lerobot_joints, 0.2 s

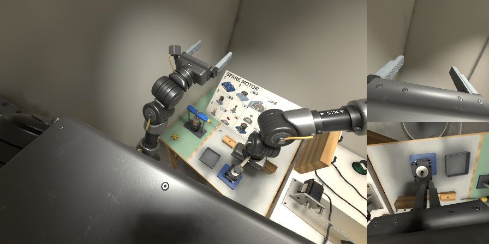R joints 92 10 -125 121 -59 -15 -156, 373 -118 165, 0 0 -100, 14 99 0, 8. L joints 14 -1 -9 140 -13 -51 -163, 544 138 522, 93 -30 20, -32 -95 7, 110. Torso joints 931. Base. Camera 112 31 773, 48 24 -85, 44 -90 0
{"right_j1.pos": 92.1, "right_j2.pos": 10.4, "right_j3.pos": -124.7, "right_j4.pos": 121.2, "right_j5.pos": -58.7, "right_j6.pos": -15.4, "right_j7.pos": -156.3, "right_grip.pos": 7, "left_j1.pos": 14.2, "left_j2.pos": -1.1, "left_j3.pos": -9.1, "left_j4.pos": 139.8, "left_j5.pos": -12.9, "left_j6.pos": -51.1, "left_j7.pos": -162.7, "left_grip.pos": 100, "t1.pos": 931.5, "forward.pos": 0.0, "left.pos": 0.0, "turn_left.pos": 0.0}

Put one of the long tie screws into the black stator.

{"right_j1.pos": 91.3, "right_j2.pos": 10.4, "right_j3.pos": -125.0, "right_j4.pos": 120.5, "right_j5.pos": -58.4, "right_j6.pos": -16.0, "right_j7.pos": -157.0, "right_grip.pos": 0, "left_j1.pos": 14.2, "left_j2.pos": -1.1, "left_j3.pos": -9.1, "left_j4.pos": 139.7, "left_j5.pos": -12.9, "left_j6.pos": -51.1, "left_j7.pos": -162.8, "left_grip.pos": 100, "t1.pos": 931.5, "forward.pos": 0.0, "left.pos": 0.0, "turn_left.pos": 0.0}
